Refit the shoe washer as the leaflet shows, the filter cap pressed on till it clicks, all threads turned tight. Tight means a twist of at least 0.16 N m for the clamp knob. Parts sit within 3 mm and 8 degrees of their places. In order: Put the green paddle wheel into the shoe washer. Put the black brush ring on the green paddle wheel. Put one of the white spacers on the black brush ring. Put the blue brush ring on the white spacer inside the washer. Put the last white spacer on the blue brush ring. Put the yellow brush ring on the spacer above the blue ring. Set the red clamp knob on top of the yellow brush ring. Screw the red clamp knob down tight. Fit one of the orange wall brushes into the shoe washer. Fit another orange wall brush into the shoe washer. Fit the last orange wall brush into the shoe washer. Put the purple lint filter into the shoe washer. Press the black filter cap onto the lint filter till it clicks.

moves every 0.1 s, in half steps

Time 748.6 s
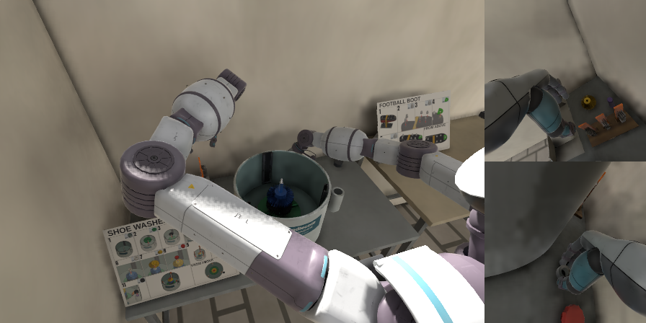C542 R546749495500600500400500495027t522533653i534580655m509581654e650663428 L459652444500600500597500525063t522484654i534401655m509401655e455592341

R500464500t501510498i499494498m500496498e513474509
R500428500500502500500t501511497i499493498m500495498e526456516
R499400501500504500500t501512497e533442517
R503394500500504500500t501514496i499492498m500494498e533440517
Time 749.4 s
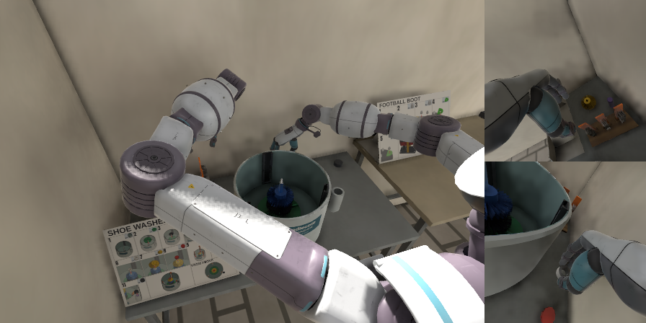C542 R545714495500600500400500499026t522534653i534580655m509580654e661642434 L459652444500600500597500525063t522484654i534401655m509401655e455592341

R498392487499504499500e521438506
R497390483500506500500e523438505
R496392475500506500500e524438503
R493398463e521440501
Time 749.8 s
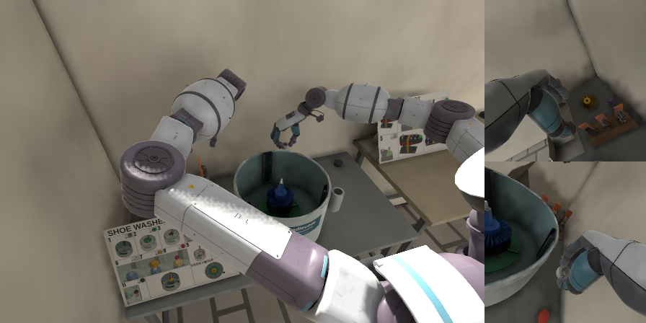C542 R545689490500600501400500503026t522534653i534580654m509580654e665629435 L459652444500600500597500525063t522484654i534401655m509401655e455592341

R493404452499504499500e527442498
R489412438499504501500e527442498
R486436418499506501500
R484456406
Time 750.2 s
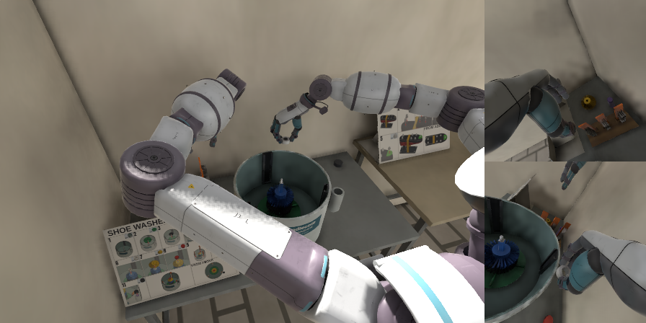C542 R543674479500600500400500506026t522534653i534580654m509580654e671617435 L459652444500600500597500525063t522484654i534401655m509401655e455592341

R482478396499504499500e521466495
R482494393499504499500e515466495
R481500392499504501500e513466495
R481502392499504501500
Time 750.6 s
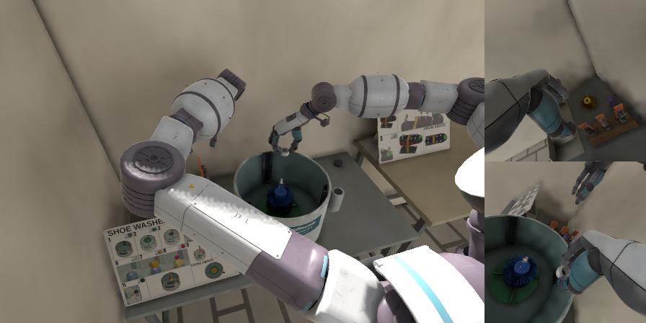C542 R539672457500600500400500510026t522534653i534580654m509580654e675610434 L459652444500600500597500525063t522484654i534401655m509401655e455592341

R481502392499504501500
R484508394500504500500e491476497
R486522410500504500500e487484499
R488534434e487500502
